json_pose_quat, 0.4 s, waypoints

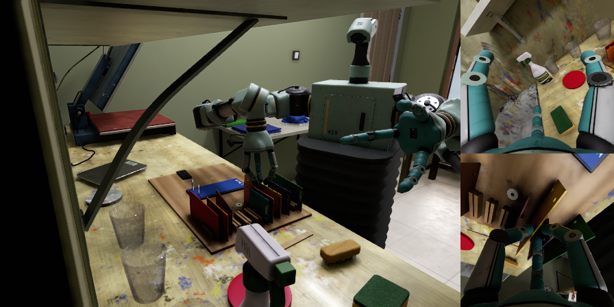R 433 -131 90, 6 16 -99, -94 34 0, 16, tips 0 -16 147, 14 8 147, -14 8 147. L 541 199 287, 91 -40 -8, -41 -90 -16, 142, tips 0 82 147, 71 -41 147, -71 -41 147. Base. Camera 1116 298 445, -74 -59 -32, -62 78 -1
{"right": {"position": [0.433, -0.131, 0.090], "rotation": [0.068, -0.572, 0.816, 0.049], "gripper": 0.016, "thumb": [0.000, -0.016, 0.147], "index": [0.014, 0.008, 0.147], "middle": [-0.014, 0.008, 0.147]}, "left": {"position": [0.541, 0.199, 0.287], "rotation": [0.086, 0.707, -0.207, 0.671], "gripper": 0.142, "thumb": [0.000, 0.082, 0.147], "index": [0.071, -0.041, 0.147], "middle": [-0.071, -0.041, 0.147]}, "base": [0.000, 0.000, 0.000]}

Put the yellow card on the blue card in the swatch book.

{"right": {"position": [0.433, -0.131, 0.081], "rotation": [0.071, -0.574, 0.814, 0.051]}, "left": {"rotation": [0.086, 0.706, -0.207, 0.672]}}
